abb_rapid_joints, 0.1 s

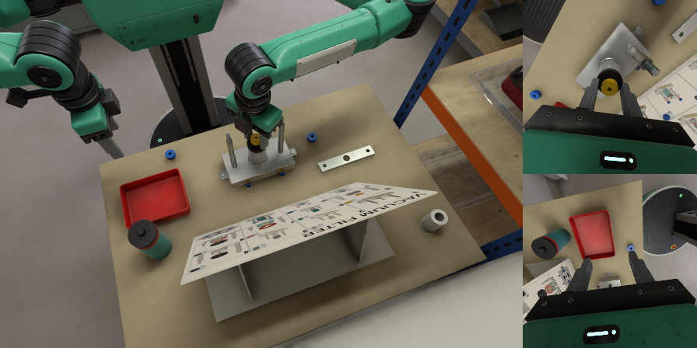R joints 109 47 -95 124 -75 90 -13, 453 -172 215, 1 -1 -100, -100 0 -1, 60. L joints 85 36 -84 116 -93 95 22, 494 107 124, 1 0 -100, 85 53 1, 36. Torso joints 589. Base. Camera 888 -3 745, -44 13 -89, 34 94 -3
T_ROB_R: MoveAbsJ [109.1,46.6,-95.5,124.2,-75.2,89.9,-13.0], vmax, fine, tool0;
T_ROB_R: g_MoveTo 60.4;
T_ROB_L: MoveAbsJ [85.1,35.7,-83.5,116.2,-92.5,95.1,22.0], vmax, fine, tool0;
T_ROB_L: g_MoveTo 36.2;
Set_torso [589.1];
Set_base [0.0,0.0,0.0];

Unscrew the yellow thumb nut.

T_ROB_R: MoveAbsJ [109.1,46.6,-95.5,124.2,-75.1,89.9,-13.0], vmax, fine, tool0;
T_ROB_L: MoveAbsJ [85.1,35.8,-83.4,116.1,-92.4,94.9,-7.9], vmax, fine, tool0;
Set_base [-0.1,0.0,0.0];
